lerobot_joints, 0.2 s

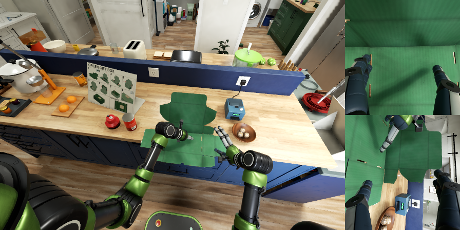R joints 10 -13 131 21 -94 -35, 509 -171 1061, 81 49 -33, 30 15 94, 126, tips 0 -75 145, 12 74 147, -12 74 147. L joints -17 6 101 33 -76 92, 577 27 948, 47 0 -88, -9 -99 -5, 126, tips 0 75 145, 12 -74 147, -12 -74 147. Torso joints 709. Base. Head 8 50. Camera 109 10 1711, 64 9 -77, 14 -99 0
{"right_j1.pos": 10.4, "right_j2.pos": -13.2, "right_j3.pos": 130.8, "right_j4.pos": 20.7, "right_j5.pos": -94.1, "right_j6.pos": -35.0, "right_grip.pos": 100, "right_thumb_x.pos": 0.0, "right_thumb_y.pos": -75.4, "right_thumb_z.pos": 145.3, "right_index_x.pos": 11.5, "right_index_y.pos": 73.7, "right_index_z.pos": 146.7, "right_middle_x.pos": -11.5, "right_middle_y.pos": 73.7, "right_middle_z.pos": 146.7, "left_j1.pos": -17.2, "left_j2.pos": 6.2, "left_j3.pos": 101.3, "left_j4.pos": 32.7, "left_j5.pos": -76.1, "left_j6.pos": 92.0, "left_grip.pos": 100, "left_thumb_x.pos": 0.0, "left_thumb_y.pos": 75.4, "left_thumb_z.pos": 145.2, "left_index_x.pos": 11.5, "left_index_y.pos": -74.1, "left_index_z.pos": 146.5, "left_middle_x.pos": -11.5, "left_middle_y.pos": -73.6, "left_middle_z.pos": 146.6, "t1.pos": 709.1, "forward.pos": 0.0, "left.pos": 0.0, "turn_left.pos": 0.0, "pan.pos": 8.0, "tilt.pos": 50.0}

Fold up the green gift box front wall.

{"right_j1.pos": -6.1, "right_j2.pos": -29.7, "right_j3.pos": 136.5, "right_j4.pos": 7.4, "right_j5.pos": -74.5, "right_j6.pos": -13.0, "right_grip.pos": 100, "right_thumb_x.pos": 0.0, "right_thumb_y.pos": -75.5, "right_thumb_z.pos": 145.3, "right_index_x.pos": 11.5, "right_index_y.pos": 73.6, "right_index_z.pos": 146.8, "right_middle_x.pos": -11.5, "right_middle_y.pos": 73.6, "right_middle_z.pos": 146.8, "left_j1.pos": -16.1, "left_j2.pos": 12.2, "left_j3.pos": 93.7, "left_j4.pos": 33.0, "left_j5.pos": -82.3, "left_j6.pos": 98.0, "left_grip.pos": 100, "left_thumb_x.pos": 0.0, "left_thumb_y.pos": 74.9, "left_thumb_z.pos": 145.5, "left_index_x.pos": 11.5, "left_index_y.pos": -74.1, "left_index_z.pos": 146.5, "left_middle_x.pos": -11.5, "left_middle_y.pos": -74.1, "left_middle_z.pos": 146.3, "t1.pos": 709.2, "forward.pos": 0.0, "left.pos": -0.1, "turn_left.pos": 0.0, "pan.pos": 8.0, "tilt.pos": 50.0}
